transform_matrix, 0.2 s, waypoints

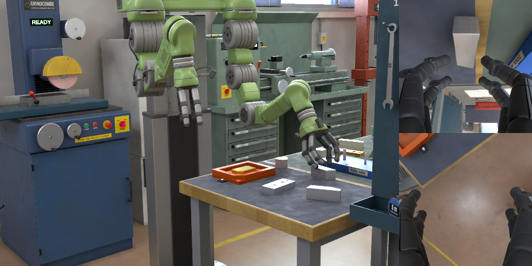R 541 -250 232, 9 6 -99, 94 -34 7, 126, tips 18 -74 147, 18 74 147, -18 74 147, -18 -74 147. L 614 194 59, 55 4 -84, -7 100 0, 43, tips 18 30 147, 18 -30 147, -18 -29 146, -18 30 147. Base. Camera 1880 -886 476, -88 44 -19, 45 89 -3
right matrix: 0.334 0.938 0.094 0.541 0.938 -0.341 0.059 -0.250 0.088 0.069 -0.994 0.232; gripper: 0.126; thumb: 0.018 -0.074 0.147; index: 0.018 0.074 0.147; middle: -0.018 0.074 0.147; ring: -0.018 -0.074 0.147
left matrix: -0.834 -0.075 0.546 0.614 -0.060 0.997 0.044 0.194 -0.548 0.004 -0.836 0.059; gripper: 0.043; thumb: 0.018 0.030 0.147; index: 0.018 -0.030 0.147; middle: -0.018 -0.029 0.146; ring: -0.018 0.030 0.147
base: 0.000 0.000 0.000

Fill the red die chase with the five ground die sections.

left matrix: -0.835 -0.078 0.545 0.614 -0.063 0.997 0.047 0.194 -0.547 0.005 -0.837 0.045; gripper: 0.035; thumb: 0.018 0.024 0.147; index: 0.018 -0.024 0.147; middle: -0.018 -0.024 0.146; ring: -0.018 0.024 0.147
